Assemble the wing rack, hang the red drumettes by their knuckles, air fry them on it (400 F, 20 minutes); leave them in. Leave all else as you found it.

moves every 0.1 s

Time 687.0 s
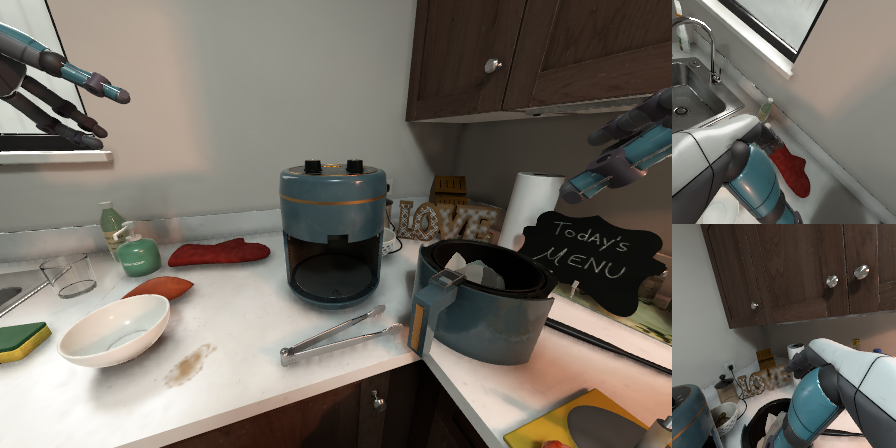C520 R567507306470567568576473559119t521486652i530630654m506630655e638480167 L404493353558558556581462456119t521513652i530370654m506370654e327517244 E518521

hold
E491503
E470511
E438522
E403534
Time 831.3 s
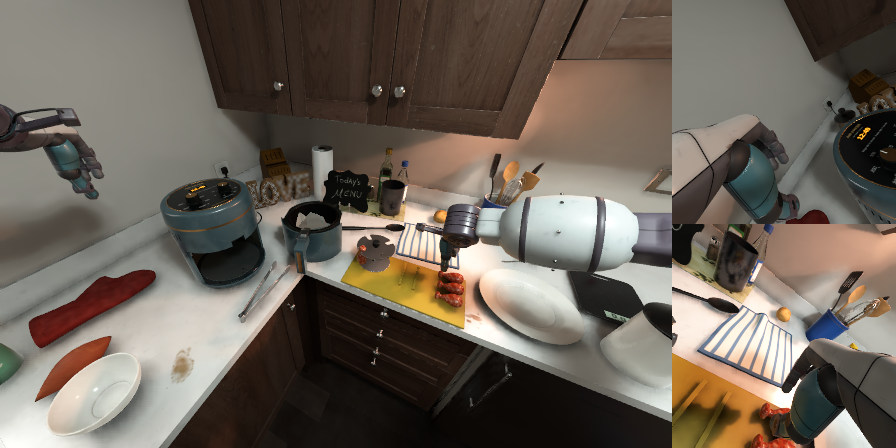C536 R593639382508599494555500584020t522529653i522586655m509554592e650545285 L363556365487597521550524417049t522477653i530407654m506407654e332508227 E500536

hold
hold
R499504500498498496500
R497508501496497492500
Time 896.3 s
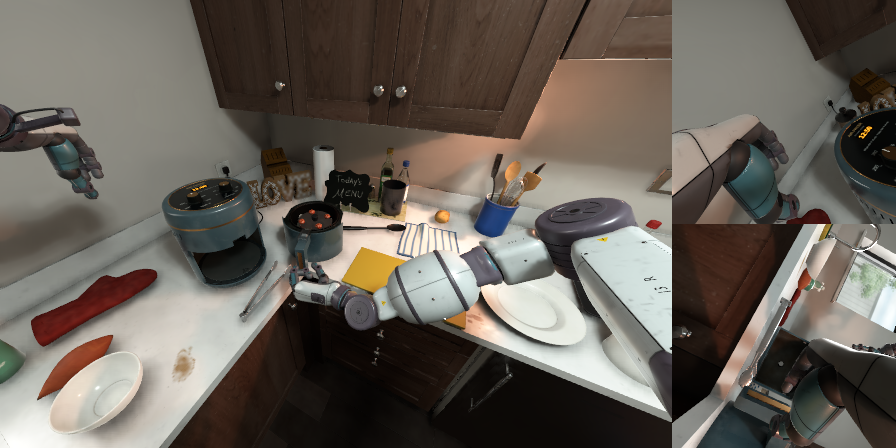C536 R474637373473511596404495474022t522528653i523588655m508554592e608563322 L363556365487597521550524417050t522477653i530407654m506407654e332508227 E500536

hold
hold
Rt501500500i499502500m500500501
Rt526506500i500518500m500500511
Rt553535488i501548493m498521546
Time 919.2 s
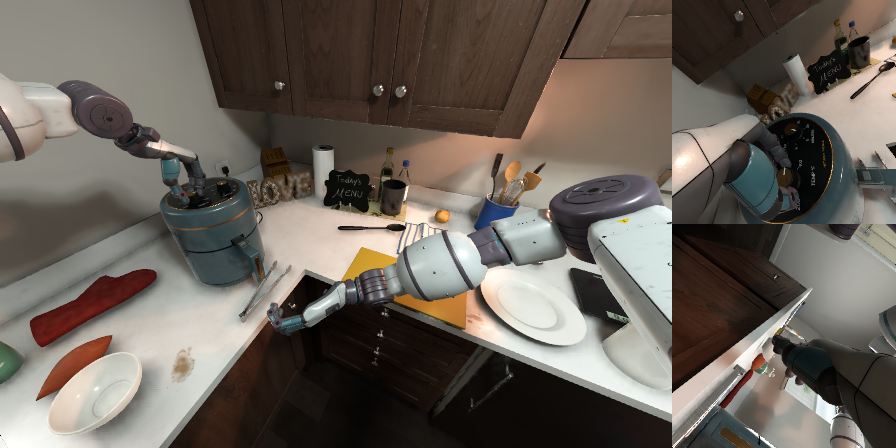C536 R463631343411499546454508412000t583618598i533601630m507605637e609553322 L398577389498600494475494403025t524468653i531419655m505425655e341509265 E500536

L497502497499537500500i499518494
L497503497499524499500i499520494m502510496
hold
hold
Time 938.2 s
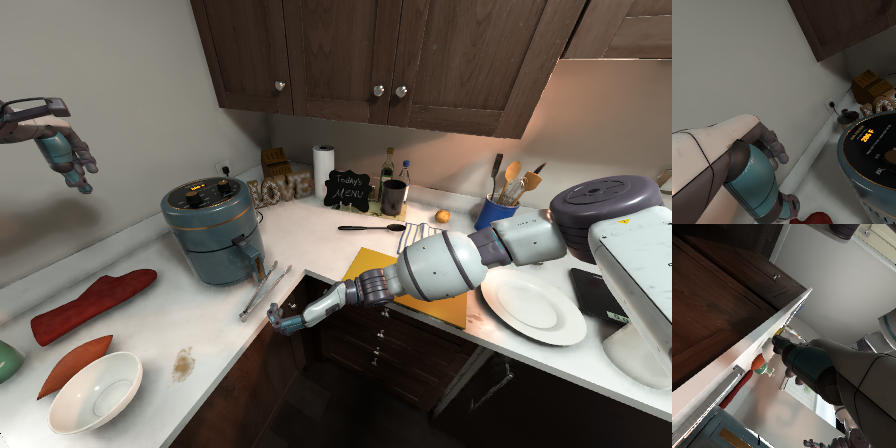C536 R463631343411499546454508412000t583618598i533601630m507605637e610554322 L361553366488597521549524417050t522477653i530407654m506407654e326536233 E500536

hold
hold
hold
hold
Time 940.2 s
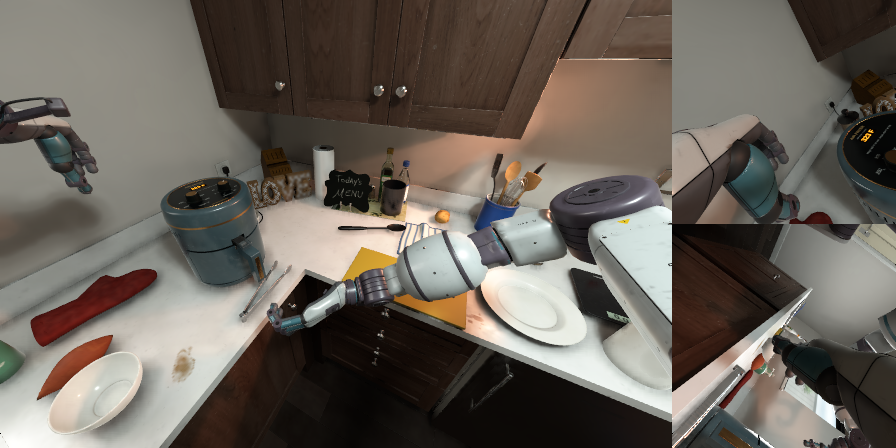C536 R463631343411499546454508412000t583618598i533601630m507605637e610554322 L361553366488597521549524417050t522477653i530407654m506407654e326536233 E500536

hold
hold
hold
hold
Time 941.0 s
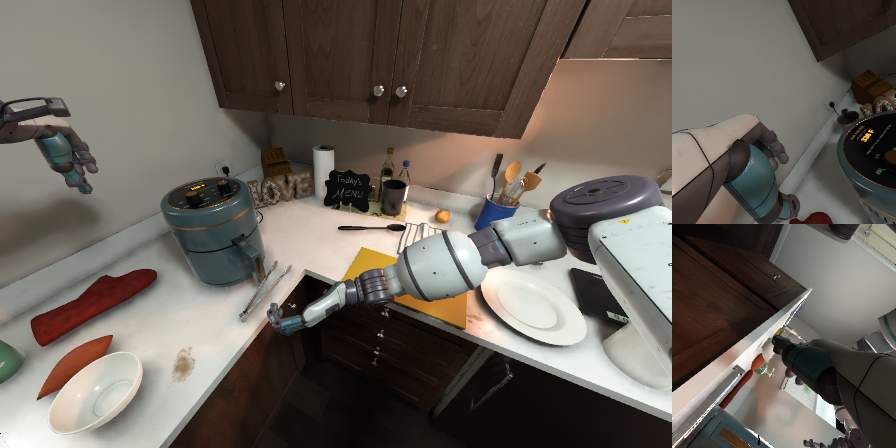C536 R463631343411499546454508412000t583618598i533601630m507605637e610554322 L361553366488597521549524417050t522477653i530407654m506407654e326536233 E500536

hold
hold
hold
hold
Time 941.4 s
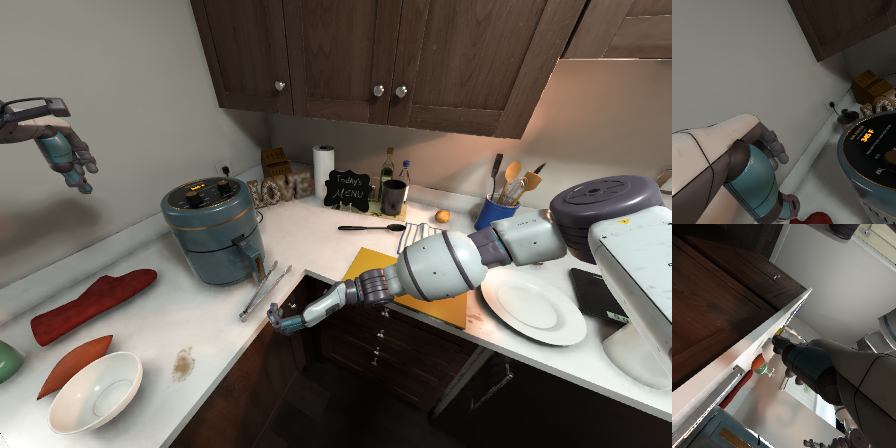C536 R463631343411499546454508412000t583618598i533601630m507605637e610554322 L361553366488597521549524417050t522477653i530407654m506407654e326536233 E500536

hold
hold
hold
hold
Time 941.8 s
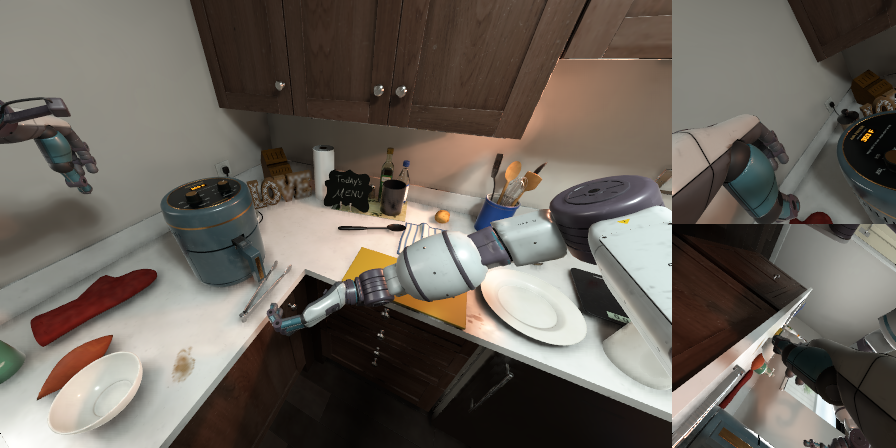C536 R463631343411499546454508412000t583618598i533601630m507605637e610554322 L361553366488597521549524417050t522477653i530407654m506407654e326536233 E500536

hold
hold
hold
hold
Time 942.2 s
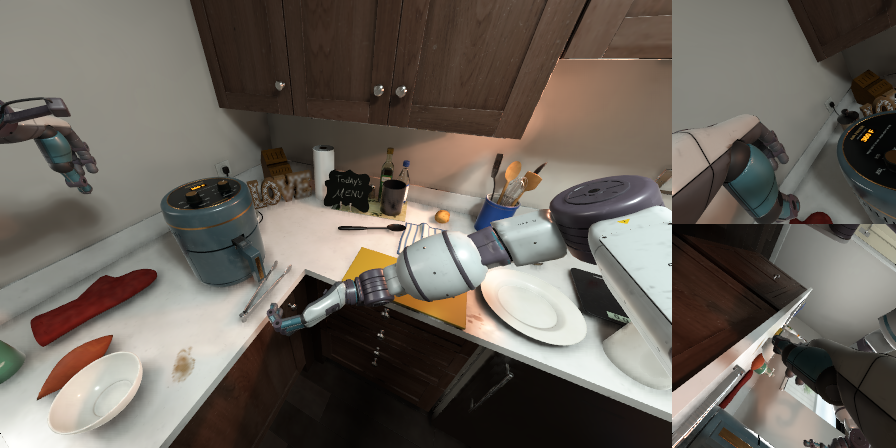C536 R463631343411499546454508412000t583618598i533601630m507605637e610554322 L361553366488597521549524417050t522477653i530407654m506407654e326536233 E500536

hold
hold
hold
hold
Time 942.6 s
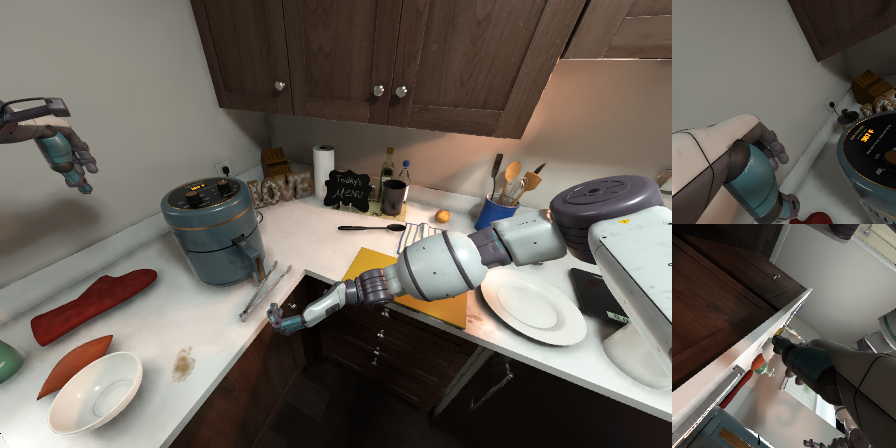C536 R463631343411499546454508412000t583618598i533601630m507605637e610554322 L361553366488597521549524417050t522477653i530407654m506407654e326536233 E500536

hold
hold
hold
hold
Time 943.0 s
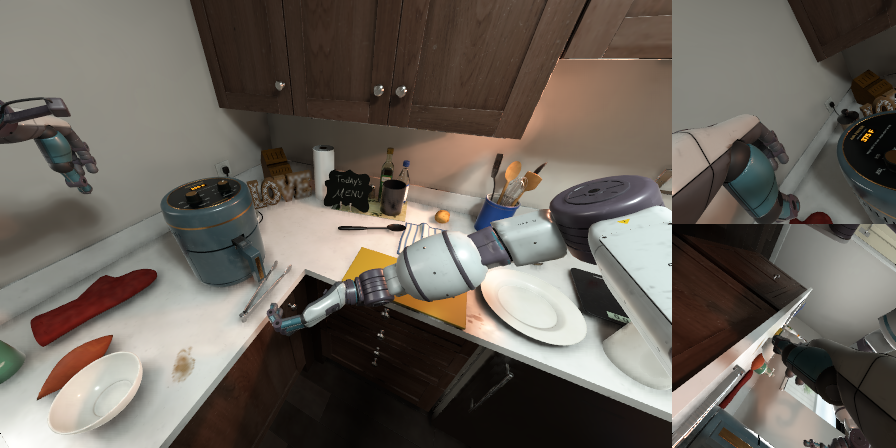C536 R463631343411499546454508412000t583618598i533601630m507605637e610554322 L361553366488597521549524417050t522477653i530407654m506407654e326536233 E500536

hold
hold
hold
hold
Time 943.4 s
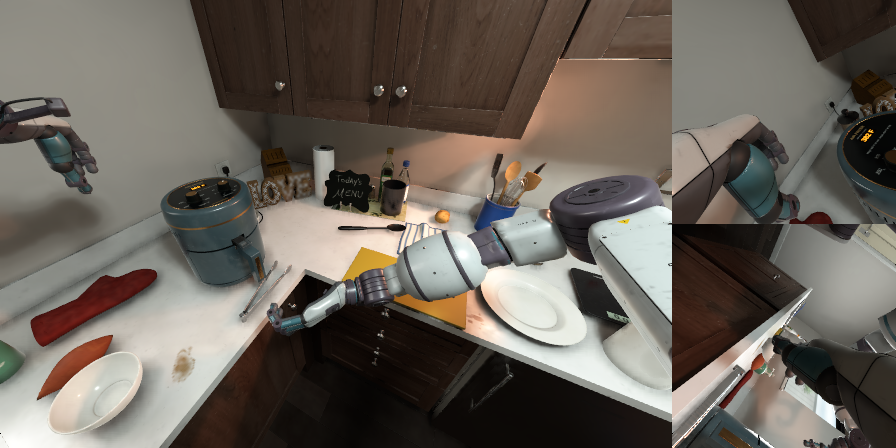C536 R463631343411499546454508412000t583618598i533601630m507605637e610554322 L361553366488597521549524417050t522477653i530407654m506407654e326536233 E500536

hold
hold
hold
hold
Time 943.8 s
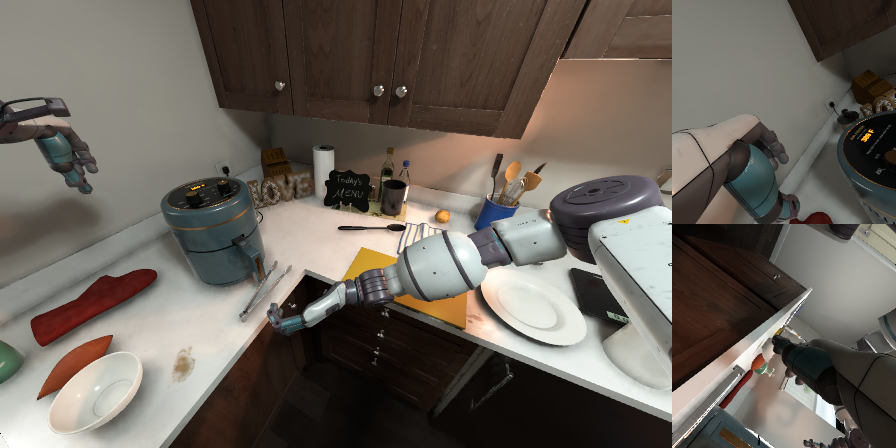C536 R463631343411499546454508412000t583618598i533601630m507605637e610554322 L361553366488597521549524417050t522477653i530407654m506407654e326536233 E500536

hold
hold
hold
hold
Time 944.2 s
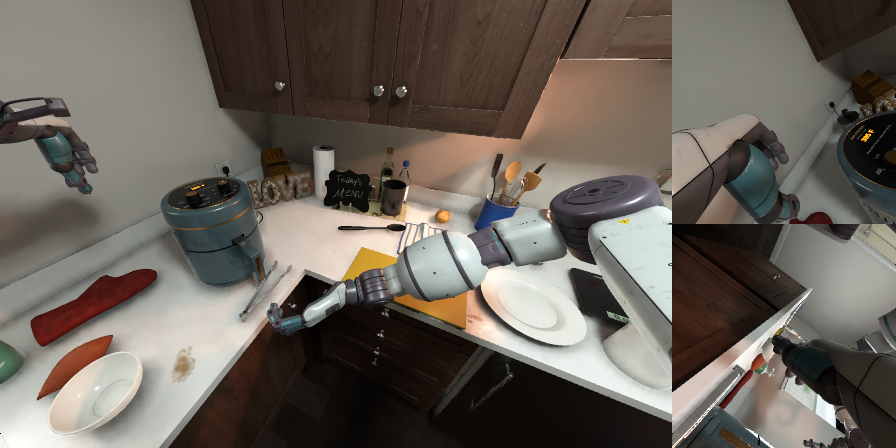C536 R463631343411499546454508412000t583618598i533601630m507605637e610554322 L361553366488597521549524417050t522477653i530407654m506407654e326536233 E500536

hold
hold
hold
hold
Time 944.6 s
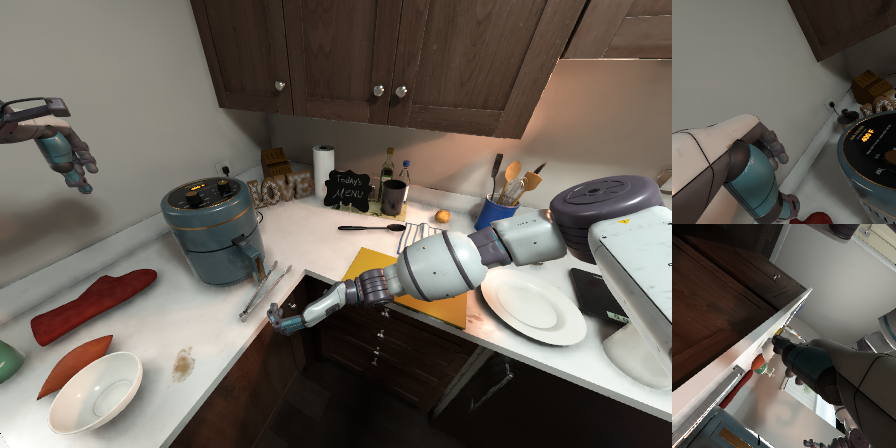C536 R463631343411499546454508412000t583618598i533601630m507605637e610554322 L361553366488597521549524417050t522477653i530407654m506407654e326536233 E500536

hold
hold
hold
hold
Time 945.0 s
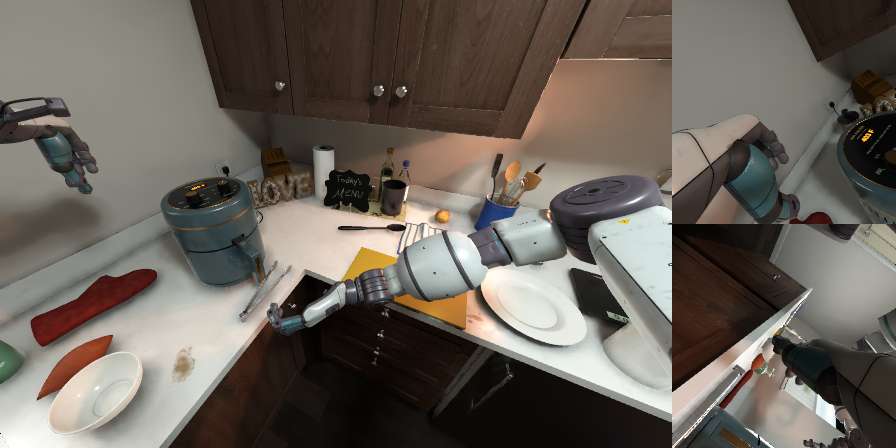C536 R463631343411499546454508412000t583618598i533601630m507605637e610554322 L361553366488597521549524417050t522477653i530407654m506407654e326536233 E500536

hold
hold
hold
hold
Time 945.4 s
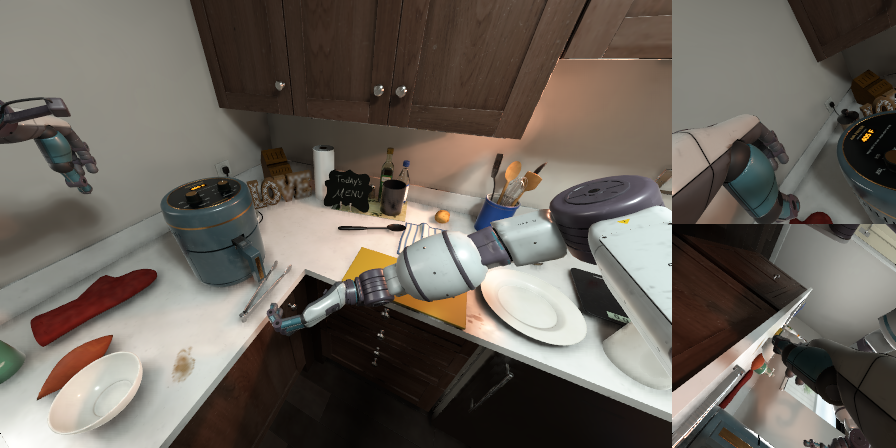C536 R463631343411499546454508412000t583618598i533601630m507605637e610554322 L361553366488597521549524417050t522477653i530407654m506407654e326536233 E500536

hold
hold
hold
hold
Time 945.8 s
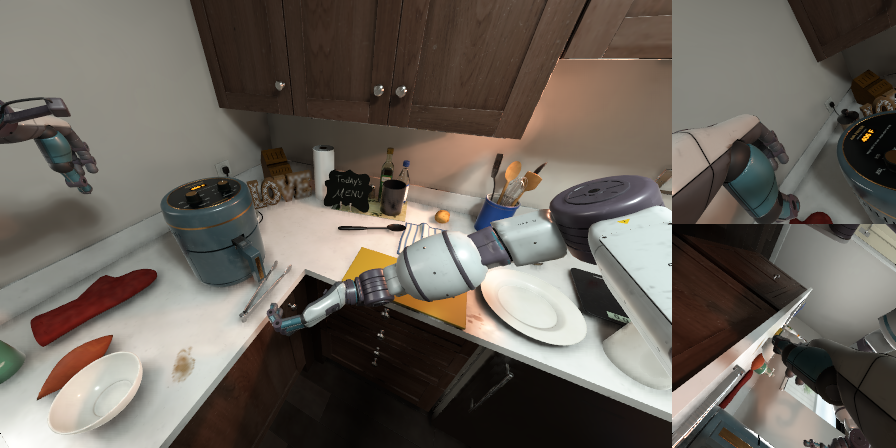C536 R463631343411499546454508412000t583618598i533601630m507605637e610554322 L361553366488597521549524417050t522477653i530407654m506407654e326536233 E500536

hold
hold
hold
hold
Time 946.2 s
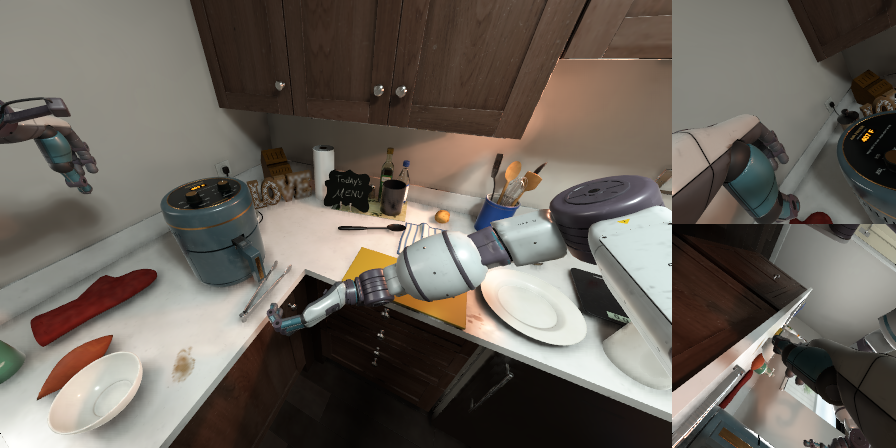C536 R463631343411499546454508412000t583618598i533601630m507605637e610554322 L361553366488597521549524417050t522477653i530407654m506407654e326536233 E500536

hold
hold
hold
hold
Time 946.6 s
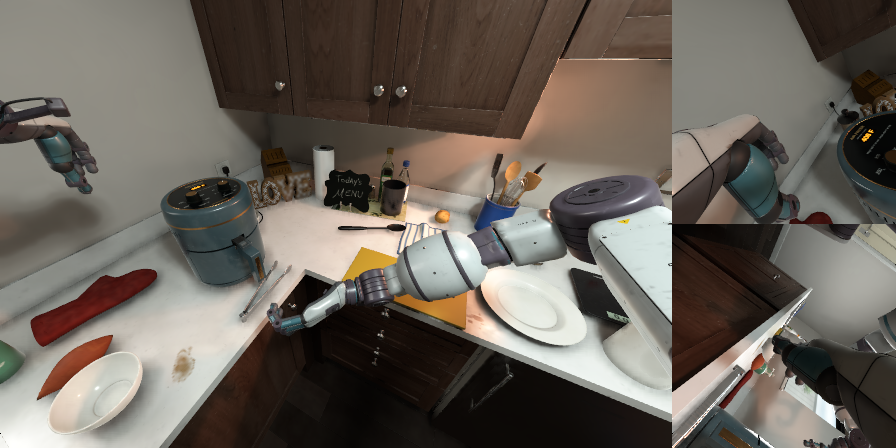C536 R463631343411499546454508412000t583618598i533601630m507605637e610554322 L361553366488597521549524417050t522477653i530407654m506407654e326536233 E500536

hold
hold
hold
hold
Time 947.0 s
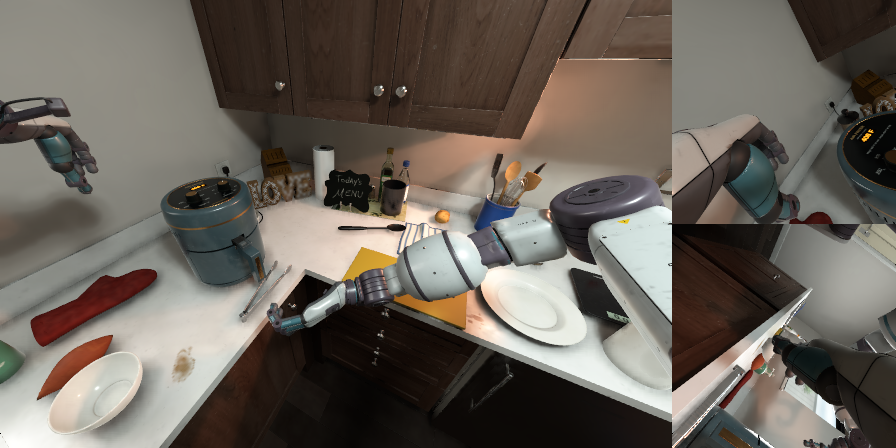C536 R463631343411499546454508412000t583618598i533601630m507605637e610554322 L361553366488597521549524417050t522477653i530407654m506407654e326536233 E500536

hold
hold
hold
hold
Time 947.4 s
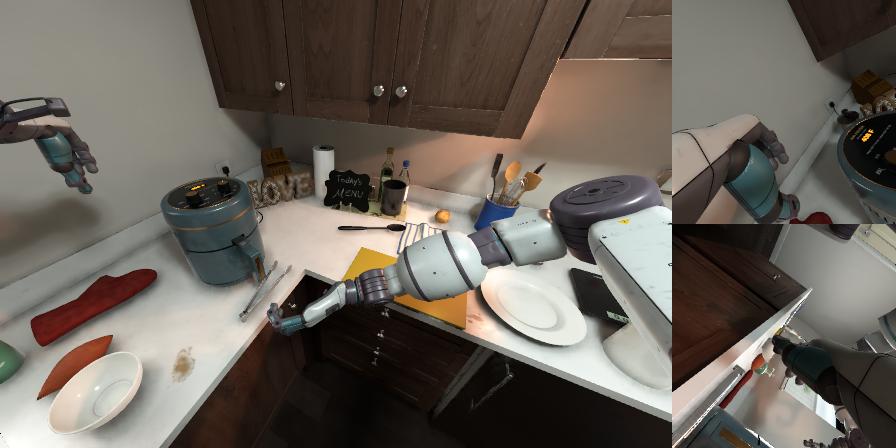C536 R463631343411499546454508412000t583618598i533601630m507605637e610554322 L361553366488597521549524417050t522477653i530407654m506407654e326536233 E500536

hold
hold
hold
hold
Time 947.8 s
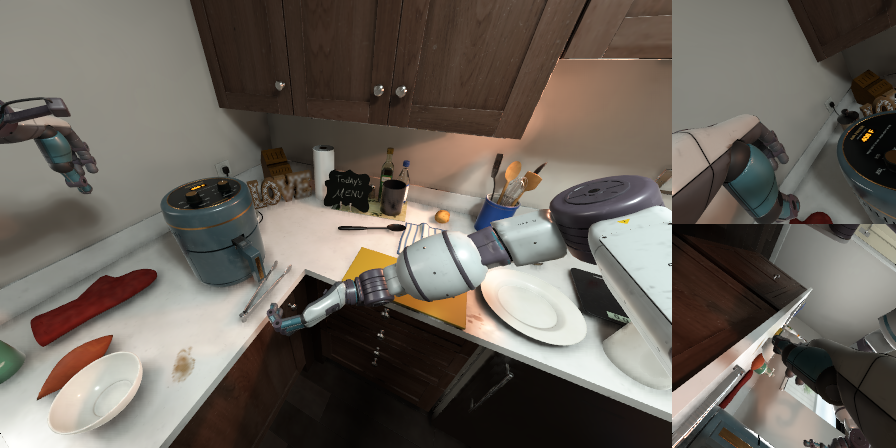C536 R463631343411499546454508412000t583618598i533601630m507605637e610554322 L361553366488597521549524417050t522477653i530407654m506407654e326536233 E500536

hold
hold
hold
hold
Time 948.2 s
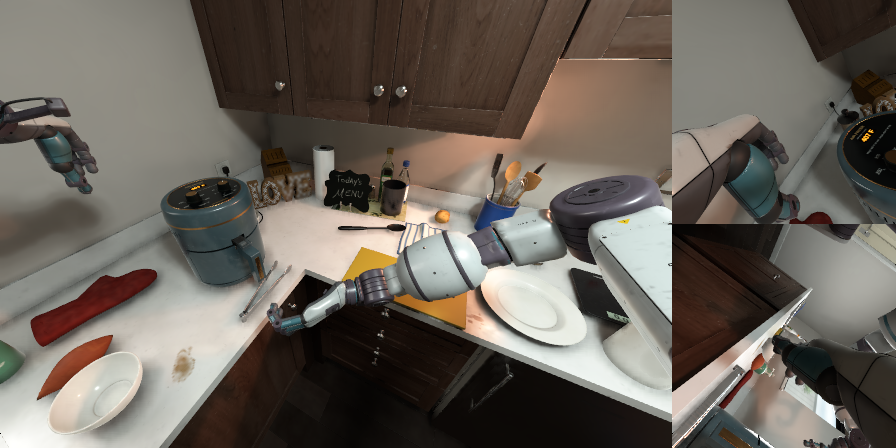C536 R463631343411499546454508412000t583618598i533601630m507605637e610554322 L361553366488597521549524417050t522477653i530407654m506407654e326536233 E500536

hold
hold
hold
hold
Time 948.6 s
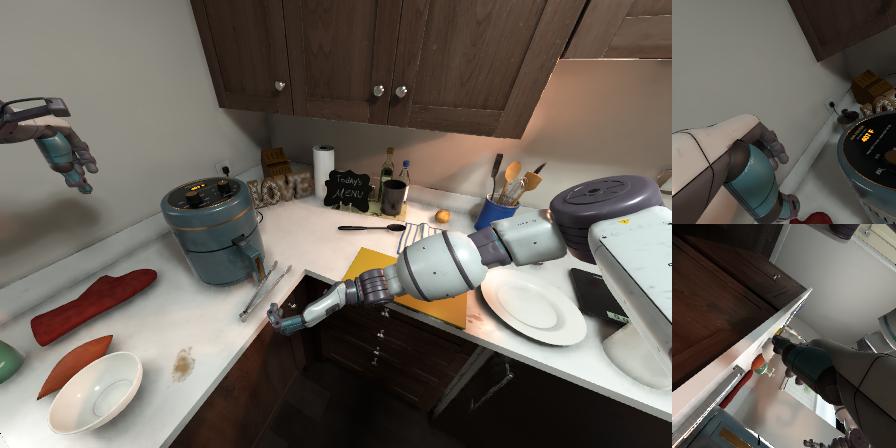C536 R463631343411499546454508412000t583618598i533601630m507605637e610554322 L361553366488597521549524417050t522477653i530407654m506407654e326536233 E500536

hold
hold
hold
hold
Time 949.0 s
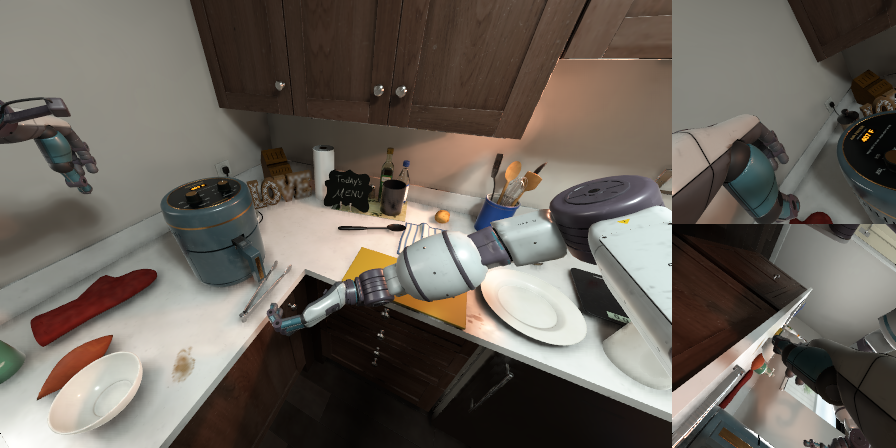C536 R463631343411499546454508412000t583618598i533601630m507605637e610554322 L361553366488597521549524417050t522477653i530407654m506407654e326536233 E500536

hold
hold
hold
hold
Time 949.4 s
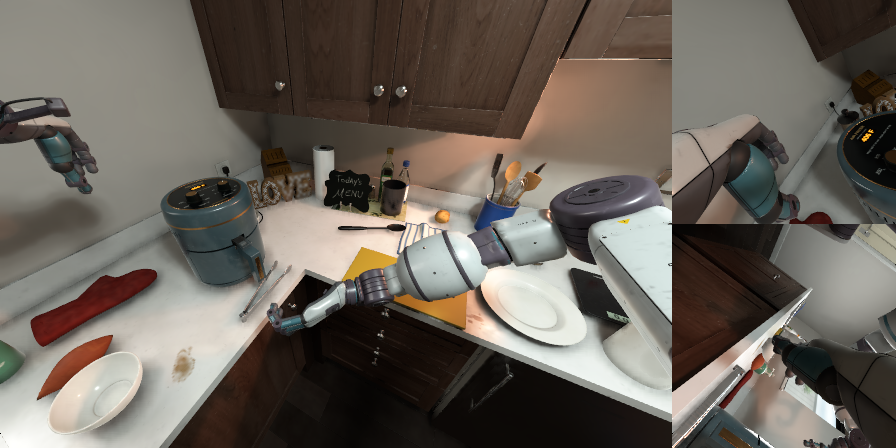C536 R463631343411499546454508412000t583618598i533601630m507605637e610554322 L361553366488597521549524417050t522477653i530407654m506407654e326536233 E500536

hold
hold
hold
hold
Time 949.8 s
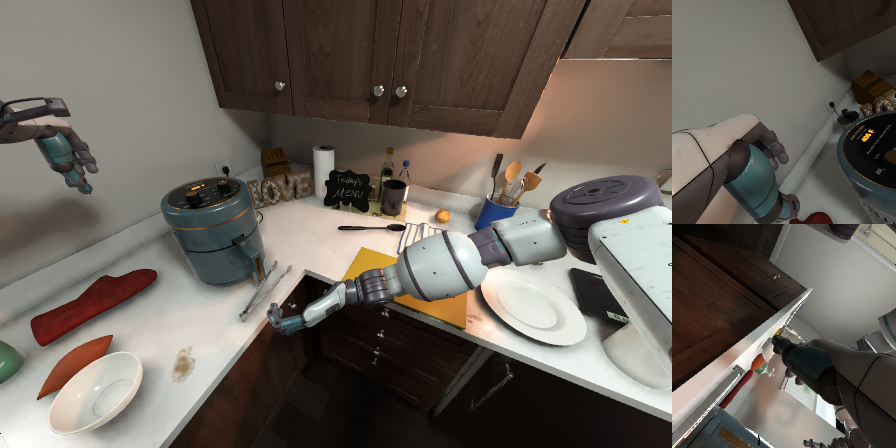C536 R463631343411499546454508412000t583618598i533601630m507605637e610554322 L361553366488597521549524417050t522477653i530407654m506407654e326536233 E500536

hold
hold
hold
hold
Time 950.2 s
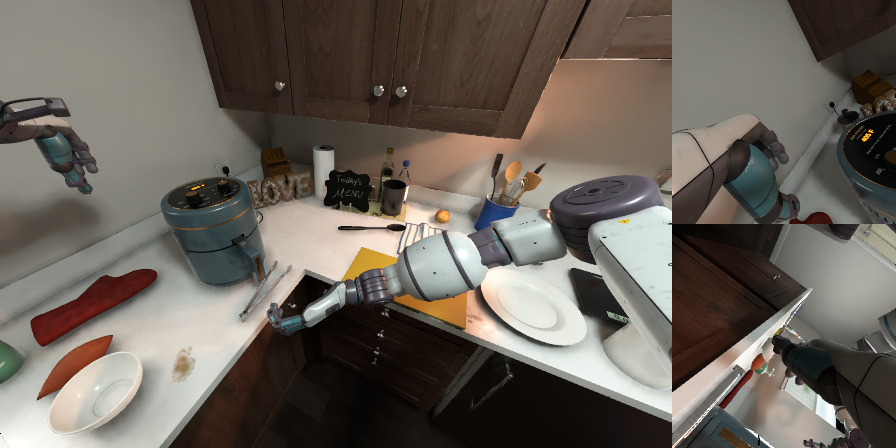C536 R463631343411499546454508412000t583618598i533601630m507605637e610554322 L361553366488597521549524417050t522477653i530407654m506407654e326536233 E500536

hold
hold
hold
hold
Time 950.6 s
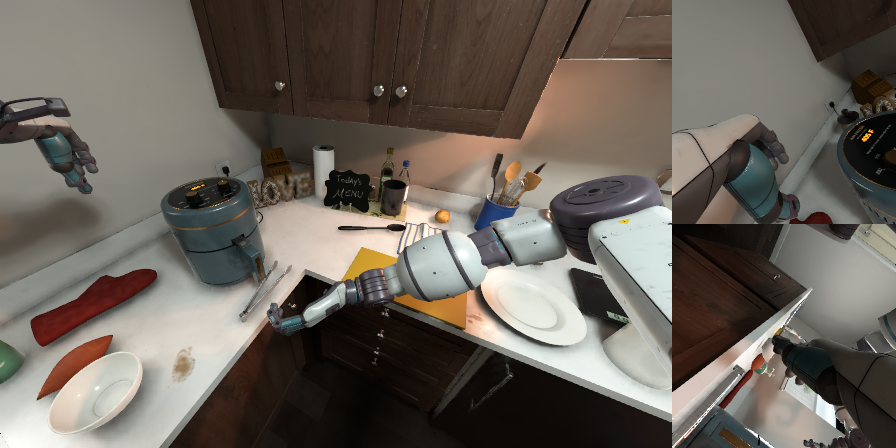C536 R463631343411499546454508412000t583618598i533601630m507605637e610554322 L361553366488597521549524417050t522477653i530407654m506407654e326536233 E500536

hold
hold
hold
hold
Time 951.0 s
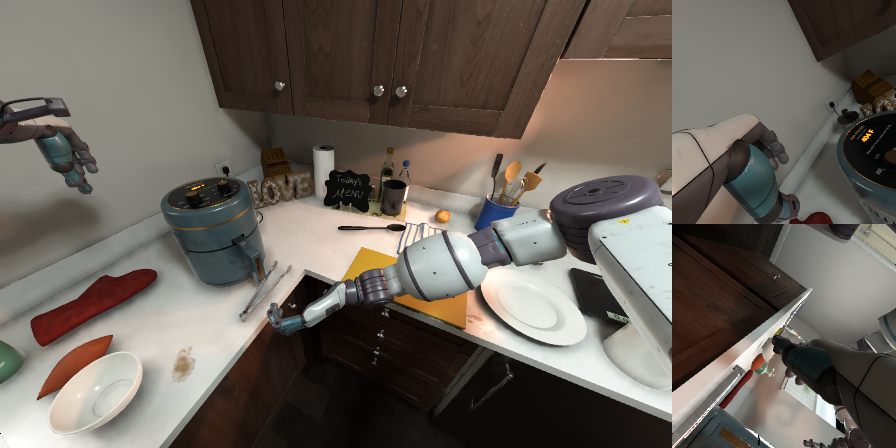C536 R463631343411499546454508412000t583618598i533601630m507605637e610554322 L361553366488597521549524417050t522477653i530407654m506407654e326536233 E500536

hold
hold
hold
hold
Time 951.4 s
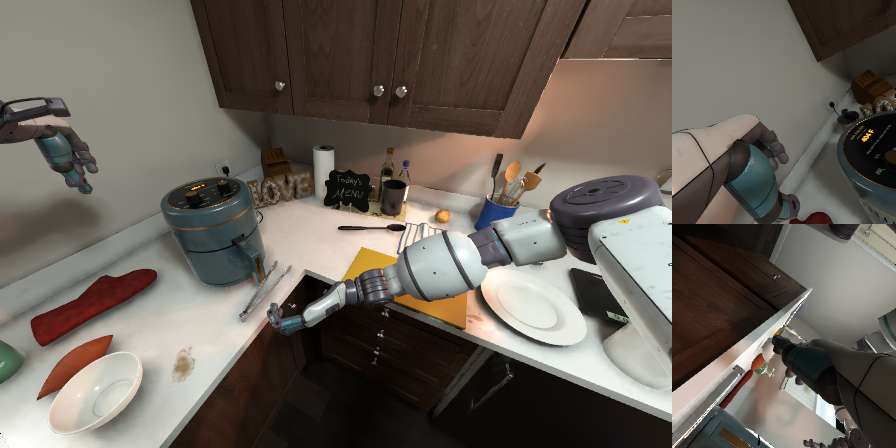C536 R463631343411499546454508412000t583618598i533601630m507605637e610554322 L361553366488597521549524417050t522477653i530407654m506407654e326536233 E500536

hold
hold
hold
hold
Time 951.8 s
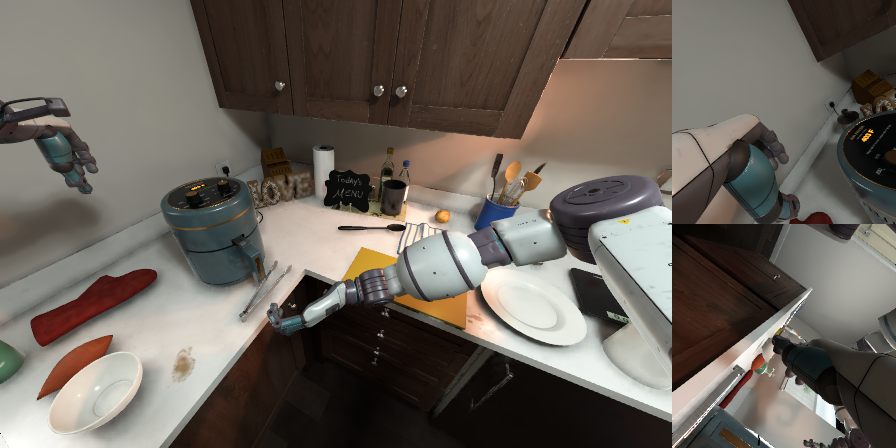C536 R463631343411499546454508412000t583618598i533601630m507605637e610554322 L361553366488597521549524417050t522477653i530407654m506407654e326536233 E500536

hold
hold
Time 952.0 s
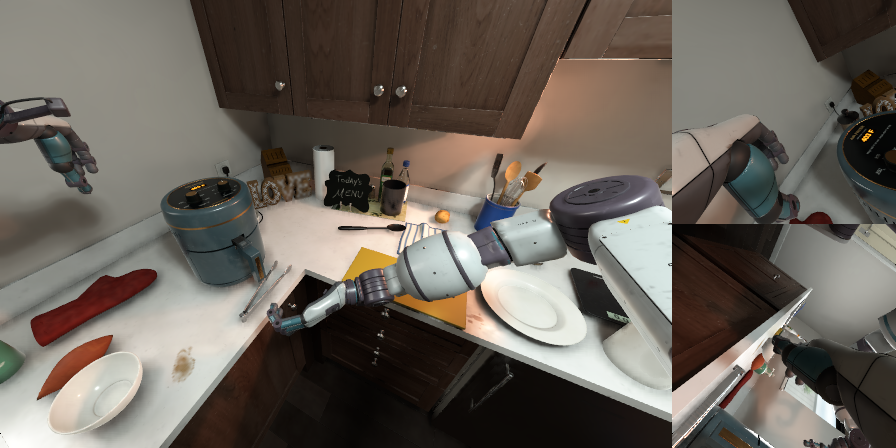C536 R463631343411499546454508412000t583618598i533601630m507605637e610554322 L361553366488597521549524417050t522477653i530407654m506407654e326536233 E500536

hold
hold
hold
hold
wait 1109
done
